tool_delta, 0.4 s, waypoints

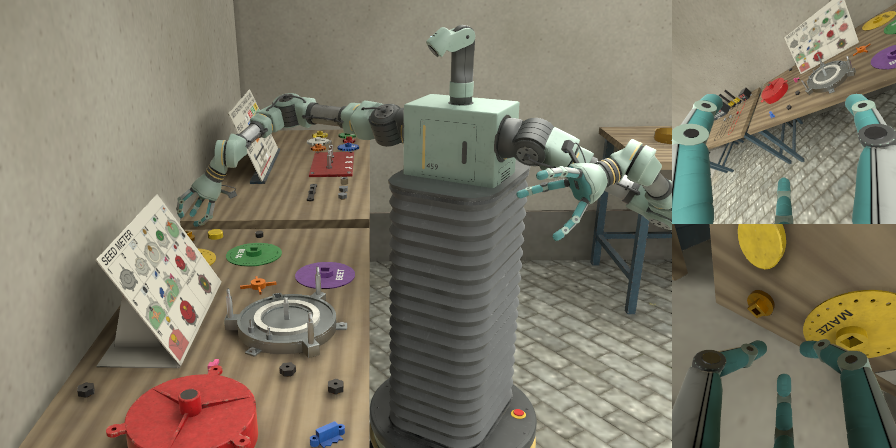R -472 739 1976, -55 84 2, -4 -1 -100, 44, tips 0 -31 147, 25 14 147, -25 15 146. L 430 510 1396, -92 29 -25, -23 11 97, 142, tips 0 82 147, 71 -41 147, -71 -41 147. Base. Camera 844, -1 37 93, 100 3 0

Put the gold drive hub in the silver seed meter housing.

R487447537512543554502t500500501i501500500m499501501 L500500500500500500500 B500500500
